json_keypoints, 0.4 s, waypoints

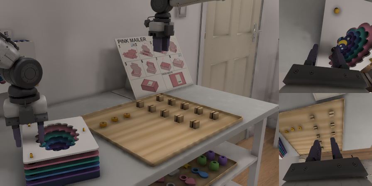R 67 -281 246, 0 0 -100, -21 -98 -1, 30. L 87 319 84, 0 0 -100, -53 -85 0, 43. Base. Camera -508 675 400, 55 -78 -29, -81 -58 0
{"right": {"points": [66.4, -281.5, 365.8, 72.0, -256.5, 245.9, 61.7, -305.2, 245.7]}, "left": {"points": [87.7, 318.8, 204.2, 70.8, 292.3, 84.2, 104.0, 345.3, 84.2]}, "base": [0.0, 0.0, 0.000]}

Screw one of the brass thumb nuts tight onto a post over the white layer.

{"right": {"points": [66.4, -281.5, 365.8, 71.9, -256.5, 246.0, 61.6, -305.2, 245.7]}, "left": {"points": [87.7, 318.7, 212.2, 69.9, 290.9, 92.2, 104.9, 346.7, 92.2]}, "base": [0.0, -0.1, 0.000]}
